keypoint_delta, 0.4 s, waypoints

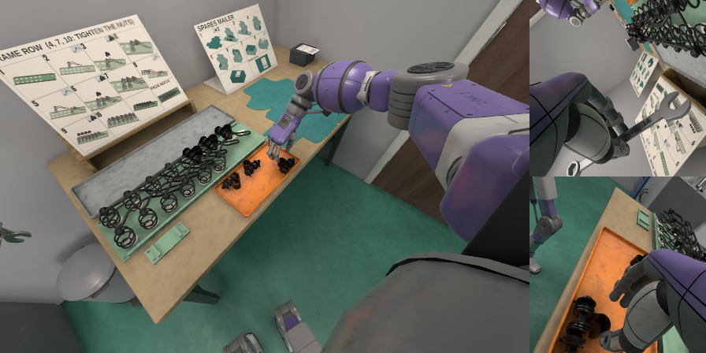R 60 494 446, 0 100 0, -75 0 -66, 39, tips 15 20 125, 24 73 125, 7 74 125, -10 41 66. L -509 319 122, -50 0 87, -87 -1 -50, 7, tips 14 -37 125, 22 -59 126, 4 -60 126, -10 -41 66. Base. Head -30 55. Camera 560, 0 82 58, 100 0 0

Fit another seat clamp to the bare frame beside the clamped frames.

R500537500497501498504501503t500500499i500500500m500500500r500500500 L500500500506500504494500497t502483494i499509497m500508497r500500499 B500500500
